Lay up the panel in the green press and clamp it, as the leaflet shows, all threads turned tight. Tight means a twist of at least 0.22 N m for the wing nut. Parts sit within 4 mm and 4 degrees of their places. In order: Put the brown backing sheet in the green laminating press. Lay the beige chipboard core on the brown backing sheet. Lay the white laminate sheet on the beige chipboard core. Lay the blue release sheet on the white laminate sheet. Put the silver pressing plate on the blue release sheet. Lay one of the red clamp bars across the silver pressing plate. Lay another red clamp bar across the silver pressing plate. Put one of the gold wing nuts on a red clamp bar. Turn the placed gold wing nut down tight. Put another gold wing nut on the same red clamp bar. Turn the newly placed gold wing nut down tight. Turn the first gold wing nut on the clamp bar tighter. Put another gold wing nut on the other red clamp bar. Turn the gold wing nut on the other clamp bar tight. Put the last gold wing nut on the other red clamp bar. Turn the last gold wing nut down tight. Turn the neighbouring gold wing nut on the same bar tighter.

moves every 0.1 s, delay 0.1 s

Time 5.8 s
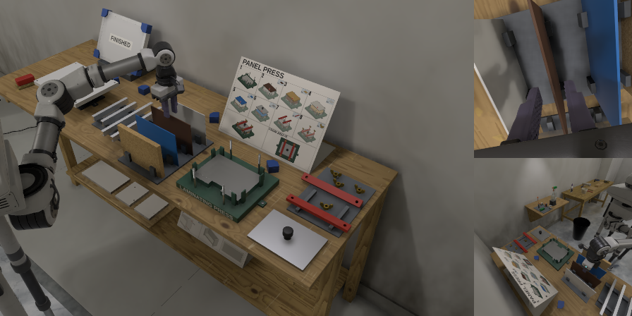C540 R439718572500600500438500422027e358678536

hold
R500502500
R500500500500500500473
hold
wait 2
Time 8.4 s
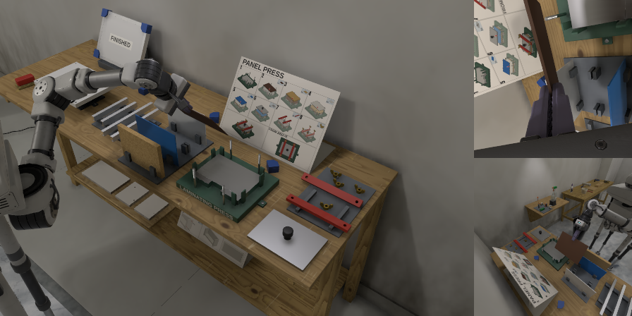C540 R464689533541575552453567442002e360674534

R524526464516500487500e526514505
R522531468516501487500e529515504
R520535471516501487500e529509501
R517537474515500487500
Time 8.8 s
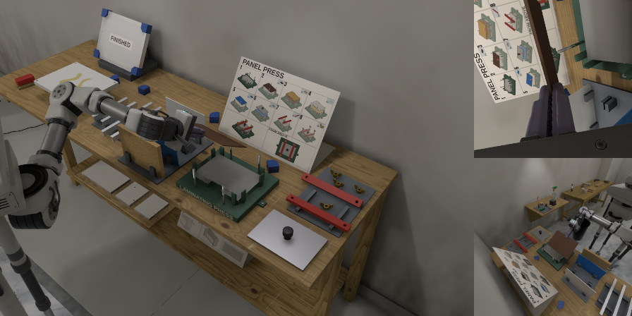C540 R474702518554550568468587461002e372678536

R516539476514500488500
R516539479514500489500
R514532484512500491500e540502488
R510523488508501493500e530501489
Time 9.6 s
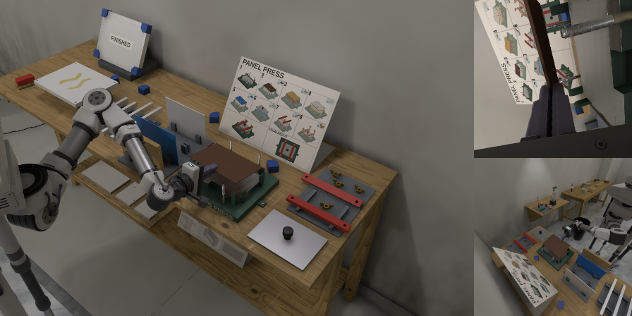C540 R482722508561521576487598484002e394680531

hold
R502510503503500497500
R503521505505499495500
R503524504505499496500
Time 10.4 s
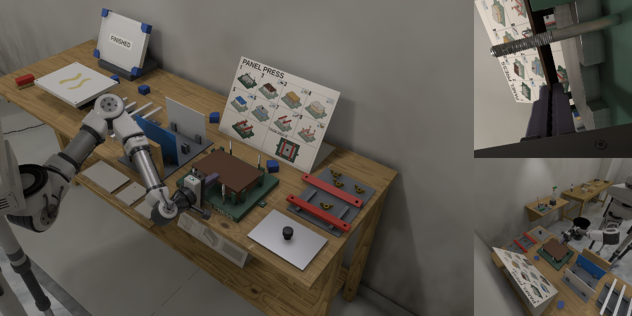C540 R483735510561510578493599492002e402684528

R500512500500500499512e506508499
R500508500e503508501
Re501503500
hold
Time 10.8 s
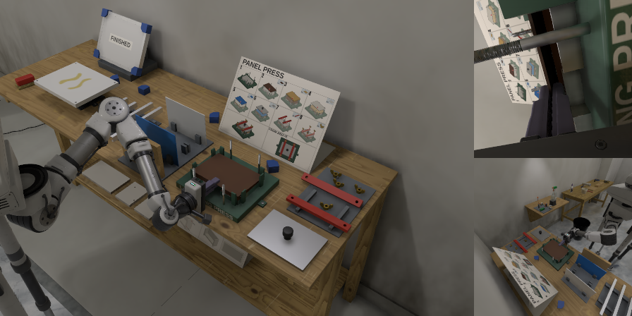C540 R483738510561510578495600492002e404686528

hold
hold
hold
hold
R499501499495500504500
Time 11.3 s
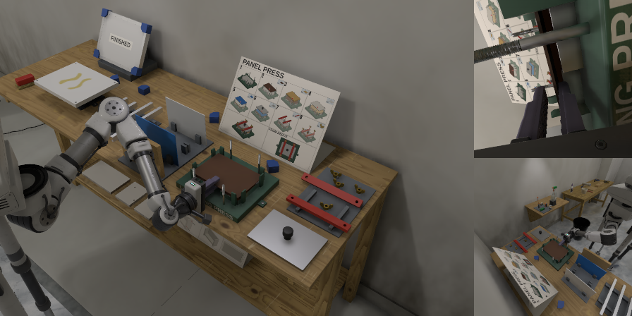C540 R483738510561510578494600492014e404686528

R499503498490500508500
R498504498486500511500
R497505497484500513500
R495503494484500513500
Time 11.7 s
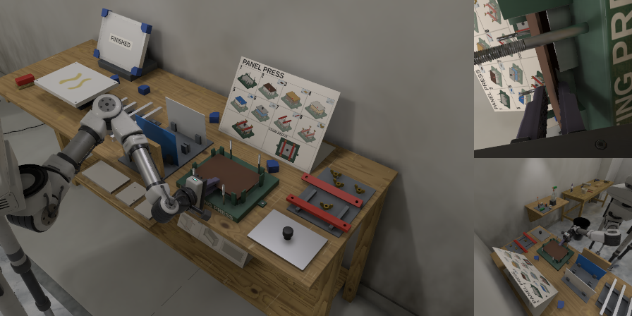C540 R482740508557538573477593470014e397685531

R492500491485500512500
R491496489485500512500
R491491489485500512500
R494479493485499513500
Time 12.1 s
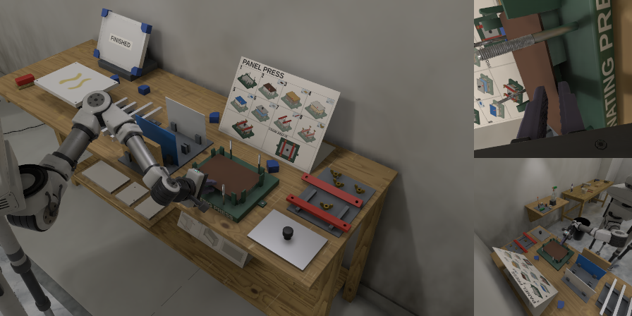C540 R479738504550560563463580453014e391683533

R497466497484499513500e487492502
R496458500483500514500e487493502
R491457504482500515526
R477463513482500514500
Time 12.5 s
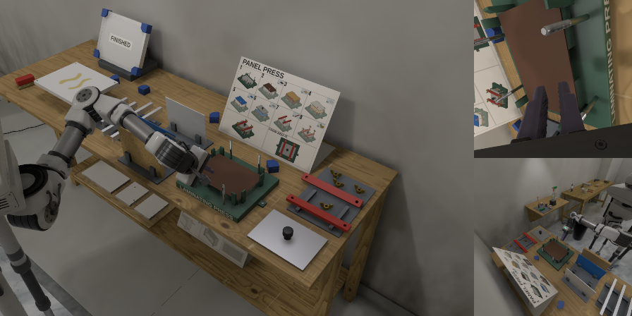C540 R476721504534583544449556435014e385680533

R462472523483500513500
R452480530485500512500
R448485532486500512500
R446487533487500512500e452499503
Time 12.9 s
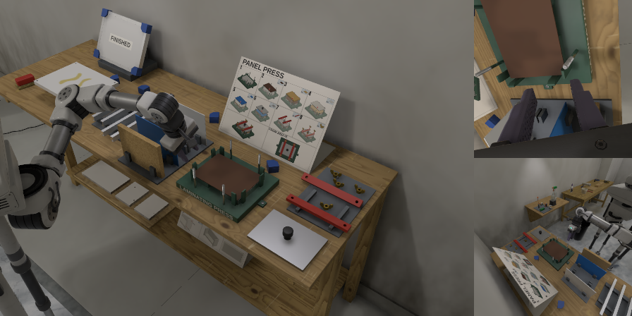C540 R457711515519596522441529425040e367682537

R446488533488500511500e454495499
R449488531488499511500e458493496
R455491528489499510500e465490493
R467494520492500507500
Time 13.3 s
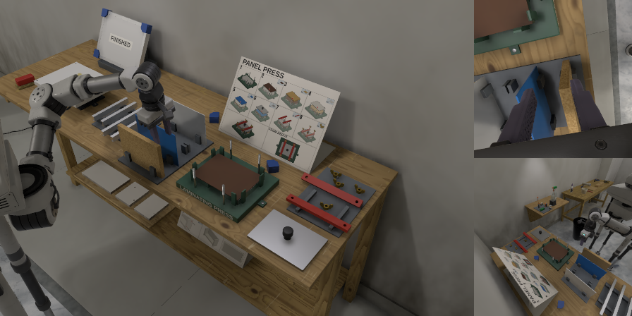C540 R433705529503600503438504422040e349679536

R480496512496500505500
R491498506
hold
R500500500500500500500
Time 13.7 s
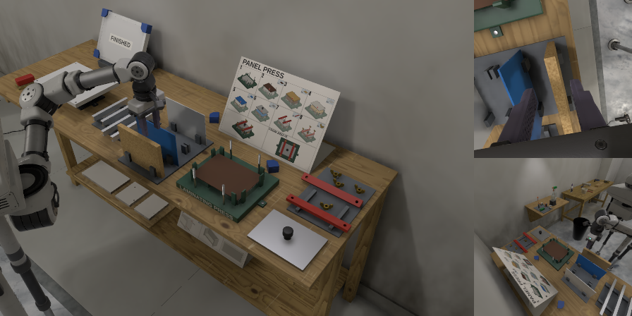C540 R430704531500600500438500422040e346678535

hold
R499502501
R494506505e490495496
R487511510e481493493
R478517517499499500500e474504495
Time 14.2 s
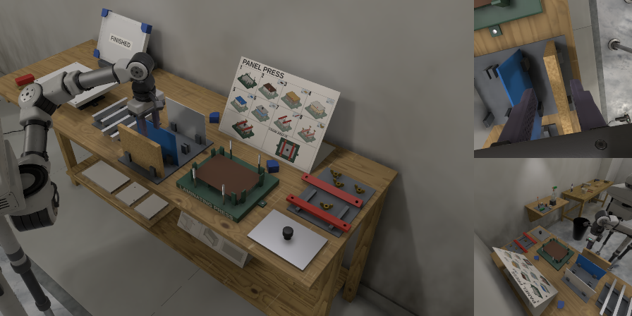C540 R428706533500600500437500422040e341677534

R473523522
R474526521
R480526516e477509496
R489521509e484497493
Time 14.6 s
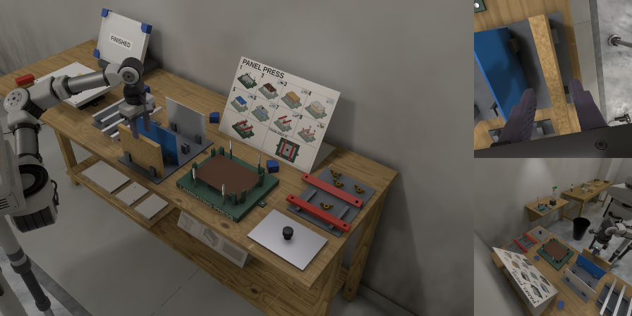C540 R417716541500600499438500421040e330683532

R496515503e493496496
R500508500e498499499
R500503500
hold
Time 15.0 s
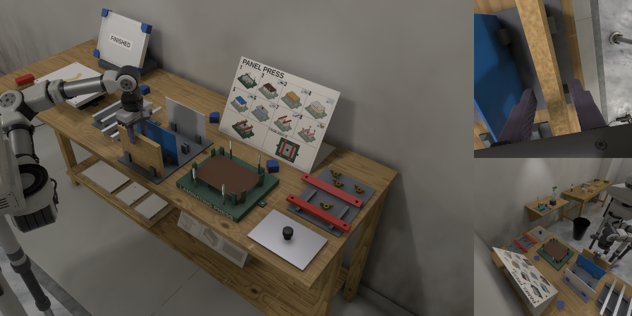C540 R415722543500600499438500421040e328682531

R500500500500500500460
hold
hold
hold
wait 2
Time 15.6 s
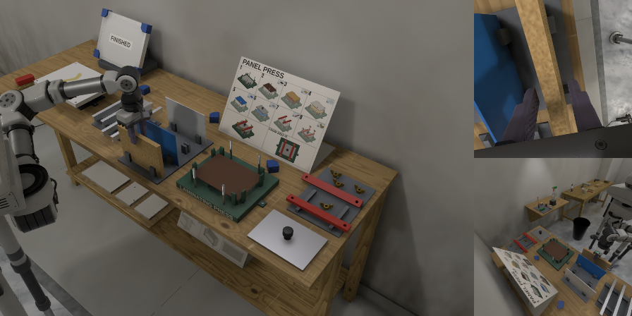C540 R415722543500600499438500421021e328682531

hold
hold
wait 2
R500487500
R500472500
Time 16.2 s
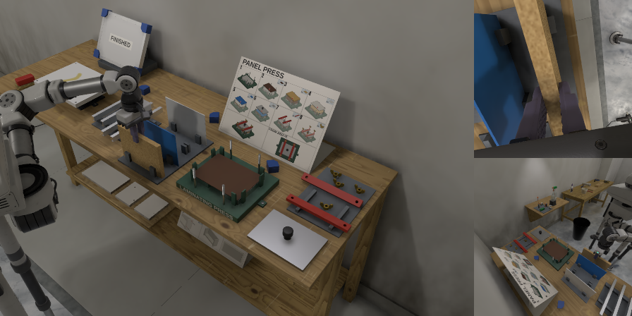C540 R415720543500600499438499421016e328681531

R500456500
R501446500e512481496
R501442500e518489501
R503445501e522491503
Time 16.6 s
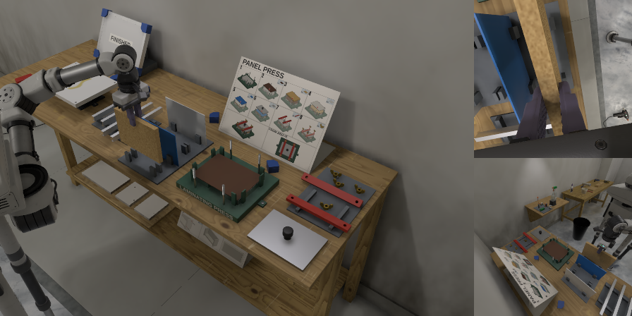C540 R415698543500600499438499421016e333675530

R508461502501500500500e520491502
R507483501
hold
hold
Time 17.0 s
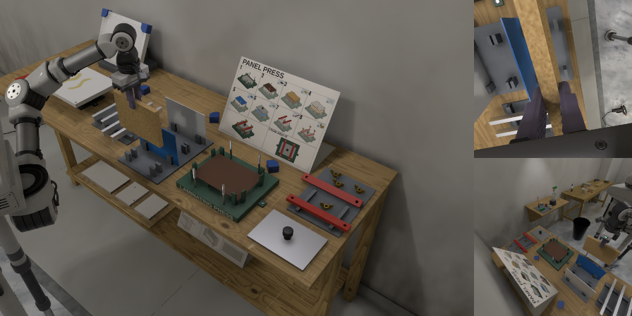C540 R418688543500600500438500422016e339672531

hold
hold
R508493502502500498500
R519486505504500496500
R532484506505500496500e526493502
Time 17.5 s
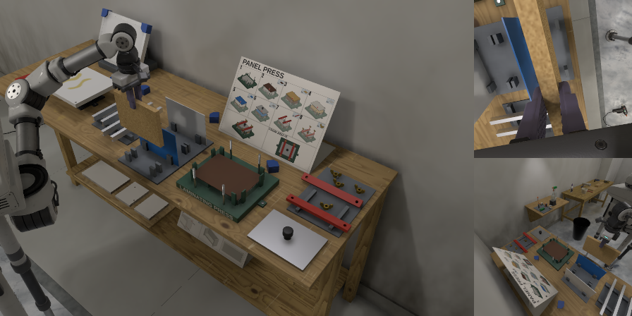C540 R420686544502600502438503421016e342671531

R541486506506500495500
R547491504508500494500
R547495500510500492500
R545499491513500489500
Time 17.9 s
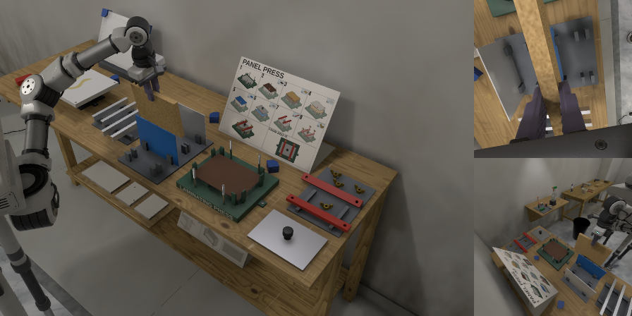C540 R438682546510599512439516422016e355667531

R542503483516500487500
R540507476518500485500e507505503
R539511472519501484500e512514508
R540515471520501484500e519521511
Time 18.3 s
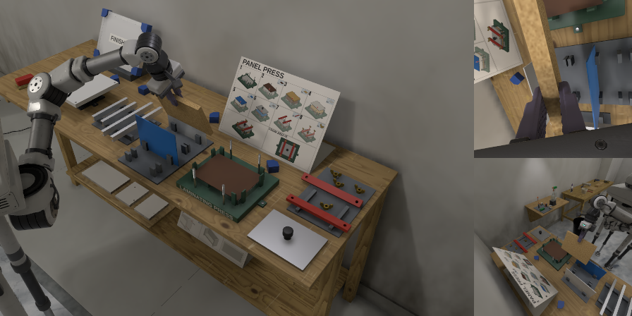C540 R459685537531587539447550432016e359669532

R539517472520501484500e521515507
R534523472519501484500e522515506
R528529471519500484500e524518506
R522536471519500485500e525514503
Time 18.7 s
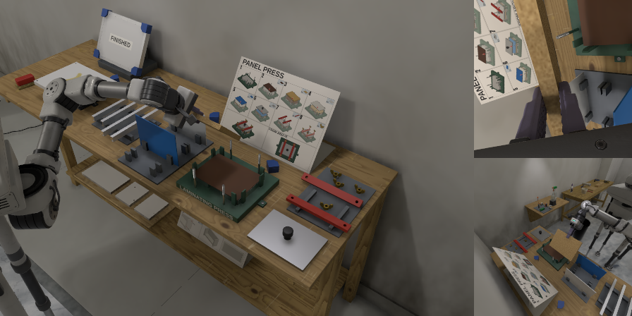C540 R474695525549561562462579451016e370677535

R517539472518501486500
R514540474517501486500
R513540476515501487500
R511534480513501489500e536503491
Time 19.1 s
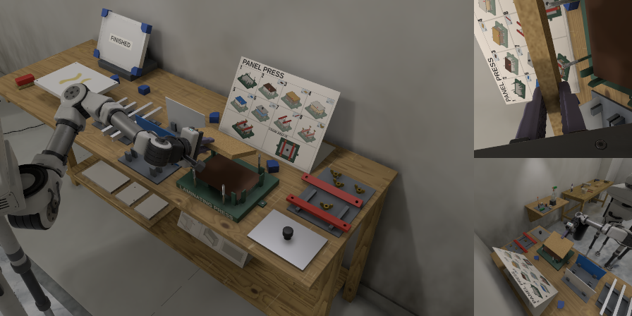C540 R480711515558535573478594472016e384680534

R508525485510500492500e531501491
R504513492505500495500e518502494
R501504498
R500499501501500500500
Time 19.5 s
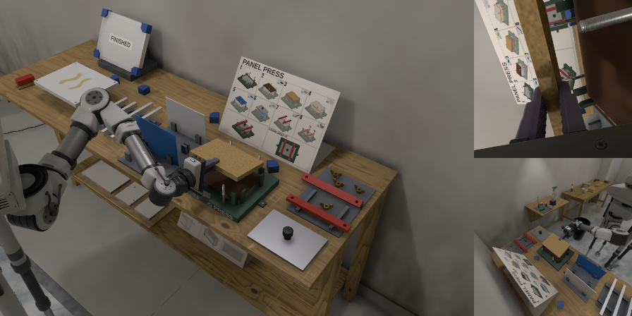C540 R483720510561521576488598483016e392681531

hold
R500500500
R500508500502500498500
R500516500503500497500
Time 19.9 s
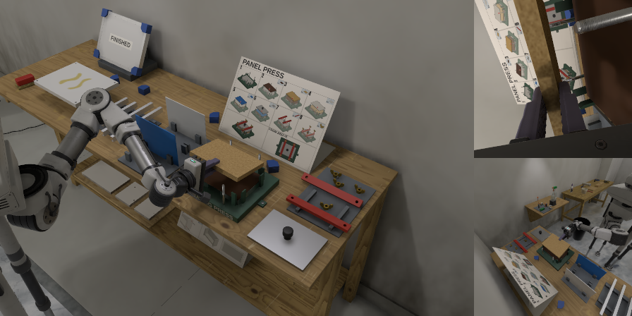C540 R483721510561520577488598484016e393681531

R500520500504500497500
R500519500503499498500
R500516500502499498500
R500513500e508500497
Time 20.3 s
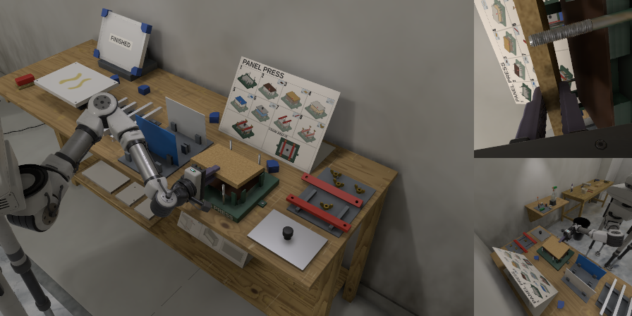C540 R484729510561515578491599488016e398686531

R500512500e508494494
R500510500501500500512e507494495
R500506500e504498498
Re502499499
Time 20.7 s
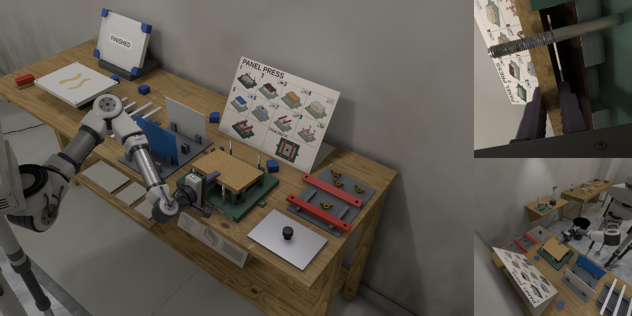C540 R484734510561514578491599489016e400684529

hold
hold
hold
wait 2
R500501501495500504500
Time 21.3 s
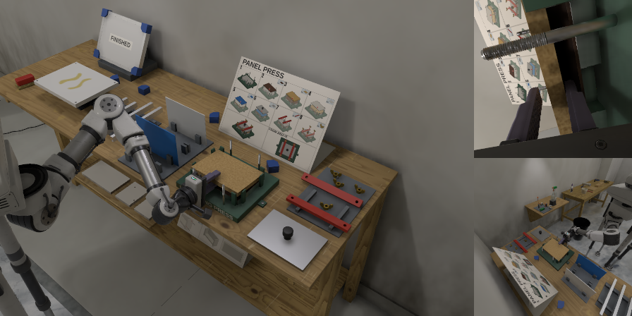C540 R484734510561513578492599489028e401684529

R501501502489500509500
R501501503485500512500
R501502502484500513500
R498502497486500511500
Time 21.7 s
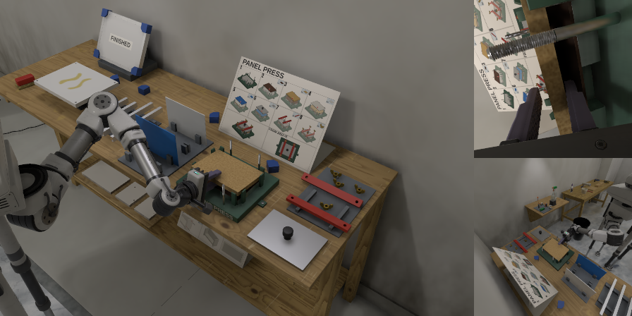C540 R484735511558535574479594472028e393683532

R495501493488500509500
R494502492491500507500
R494503492493500506500
R492503490494500505500
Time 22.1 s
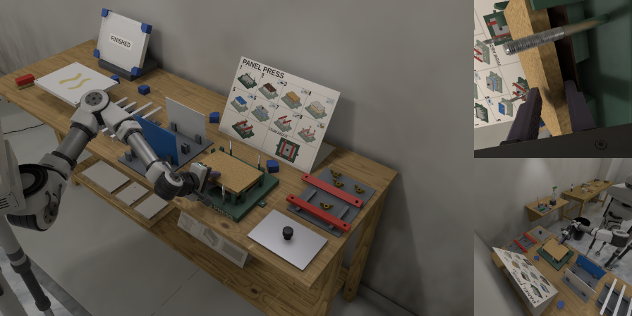C540 R482736509552554566467584458027e390683533

R490501488493500506500
R493484491490500509500
R496468496486500512500
R498459501483499514500
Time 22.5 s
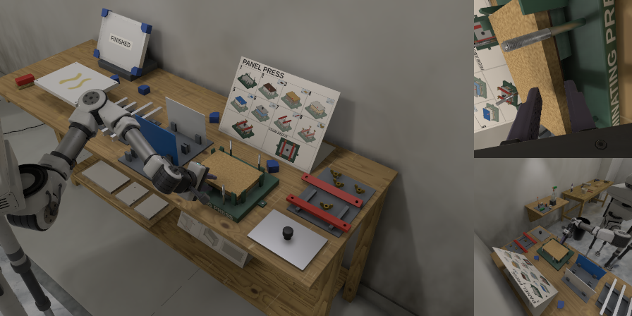C540 R479732504545568558458573447028e387681533

R498458509482499514500
R495465527483500514500e486502505
R491474546485500512500
R490484557487500510500
